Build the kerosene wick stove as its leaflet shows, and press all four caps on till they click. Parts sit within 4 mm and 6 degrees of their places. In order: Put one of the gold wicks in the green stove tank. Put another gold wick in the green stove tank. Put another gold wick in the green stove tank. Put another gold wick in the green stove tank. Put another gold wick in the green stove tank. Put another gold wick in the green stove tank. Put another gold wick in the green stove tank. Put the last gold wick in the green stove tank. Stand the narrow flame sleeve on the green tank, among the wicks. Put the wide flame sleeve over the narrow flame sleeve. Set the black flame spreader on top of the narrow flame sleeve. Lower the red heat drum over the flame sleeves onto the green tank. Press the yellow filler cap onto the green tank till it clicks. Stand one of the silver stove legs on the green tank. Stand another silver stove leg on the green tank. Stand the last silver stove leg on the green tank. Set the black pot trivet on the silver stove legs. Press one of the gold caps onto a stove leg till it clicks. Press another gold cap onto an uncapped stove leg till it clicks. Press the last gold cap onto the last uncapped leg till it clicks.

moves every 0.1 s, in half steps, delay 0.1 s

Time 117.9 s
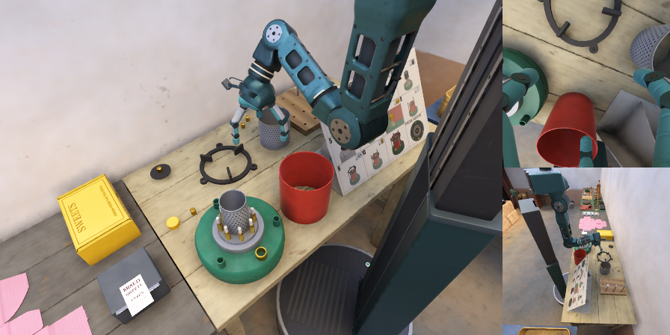C546 R498627414499600499587501549129t500427653i563536653m437536653e543590370

R532532624501506498500
R530538618501508498500
R527540610503508499500
R519536586503506499500
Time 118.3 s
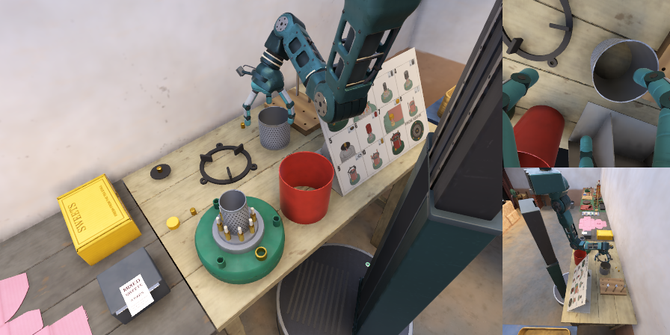C546 R505635440499600499589501545129t500427653i563536653m437536653e539587388

R512526556
R505514525
R501504507
hold
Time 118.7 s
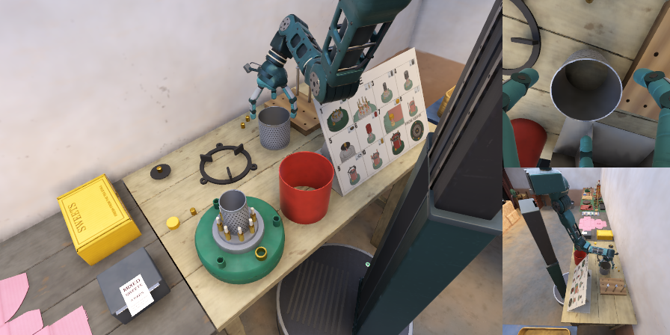C546 R507640451500600500590500543129t500427653i563536653m437536653e539584394

hold
R501514498t500507500i497498500m504498500
R502528496
R502532496i497498500m504498500
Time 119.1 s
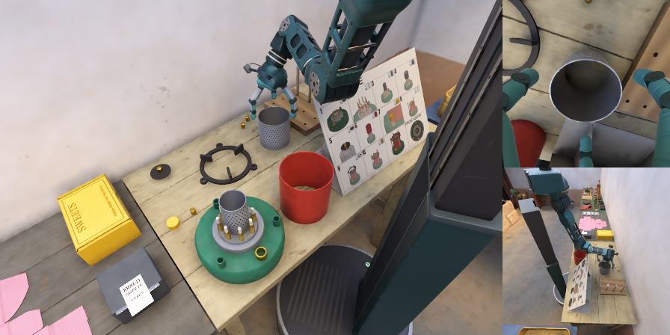C546 R507641451500600500590500544124t500430653i562536653m439535652e539585394

R501530498501500498500i497498500m504497500
R500528500i497498500m504497500
R498524499t500501500i496498500m504497500
R498514499t500502500i496498500m505497500
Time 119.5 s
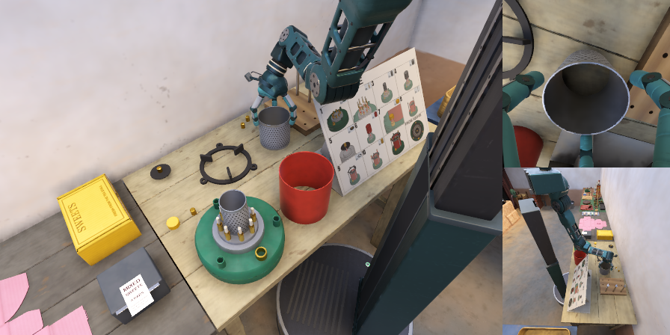C546 R507648450501600501590499543115t500434653i558534653m444532652e539585394

Rt500503500i496498500m505497500
Rt500503500i496498500m505497500
Rt500503500i496498500m500500501
Rt500503500i501500500m499501500
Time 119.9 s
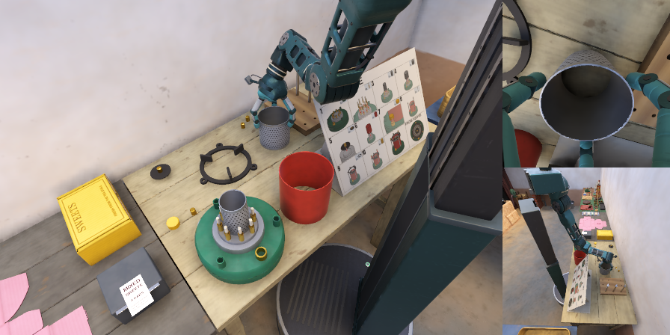C546 R507649450500600501590499543108t500437653i554531653m448530652e539585394

R500500500t500504500
Rt500499500i499499500m501499500
Rt500506500i489494500m510494500
Rt500513500i480489499m519489499
R500496500t500518499i476486498m523487498
R500482500
R498466495497500501500
